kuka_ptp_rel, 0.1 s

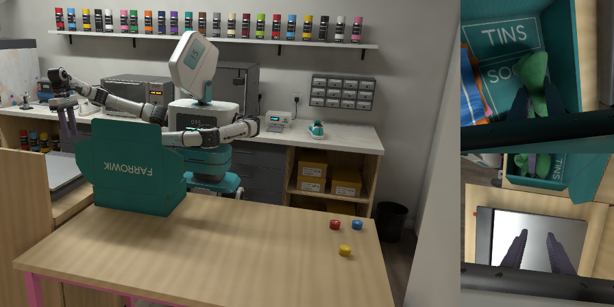R joints 136 68 -111 72 -72 115 -84, 416 -488 282, 0 14 -99, 100 2 0, 40. L joints 92 -17 -97 73 -86 60 88, 367 -269 50, 0 -40 -91, -2 -91 40, 24. Torso joints 328. Base. Camera 1747 619 747, -91 -25 -32, -28 96 4

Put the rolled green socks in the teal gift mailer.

L: PTP_REL {A1 -0.04, A2 0.14, A3 -0.45, A4 0.35, A5 -0.23, A6 0.04, A7 0.20}
L: GRIP(23.1)
